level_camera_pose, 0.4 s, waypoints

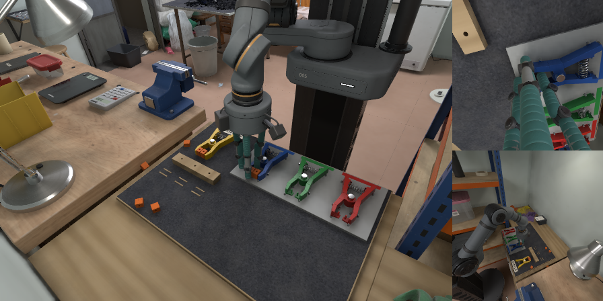R 26 486 499, 0 100 0, 15 0 99, 29. Base. Camera 529, -4 65 76, 100 7 0
R506622375500600500515500599029 B500500500

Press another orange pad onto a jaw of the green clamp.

R506620375
